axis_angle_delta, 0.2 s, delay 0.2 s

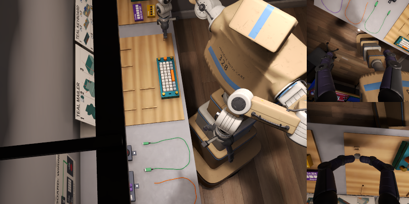R 60 -568 68, 0 0 -100, 45 89 -1, 10, tips 0 -15 130, 0 11 131. L 352 207 472, 0 0 -100, 0 -100 0, 126, tips 0 75 146, 0 -74 147. Base. Camera 721 395 1633, -21 -37 -91, -83 56 -3

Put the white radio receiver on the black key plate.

right position: 3.6 6.5 2.5; rotation: 0.02 0.02 1.00 17.4; gripper: 0.0; thumb: 0.0 1.0 -0.6; index: 0.0 -1.4 -0.8
left position: 0.0 0.0 0.0; rotation: -0.48 -0.80 -0.36 0.1
base: 0.0 0.0 0.0
